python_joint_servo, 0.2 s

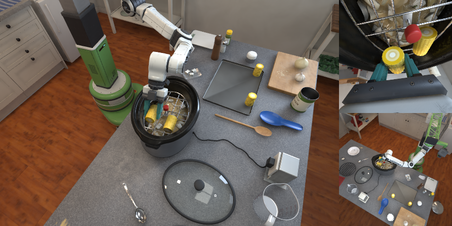R joints 19 76 62 72 -70 -77 6, 671 -588 194, 1 -56 -83, 100 1 1, 46. Torso joints 459. Base. Camera 916 -1010 886, -21 53 -82, 94 33 -3
arm.servo_j([0.335, 1.321, 1.086, 1.259, -1.214, -1.346, 0.103])
arm.gripper.move(0.046)
torso.move(0.459)
base.move(0.000, 0.000, 0.000)

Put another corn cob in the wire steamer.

arm.servo_j([0.335, 1.312, 1.086, 1.257, -1.212, -1.339, 0.107])
arm.gripper.move(0.040)
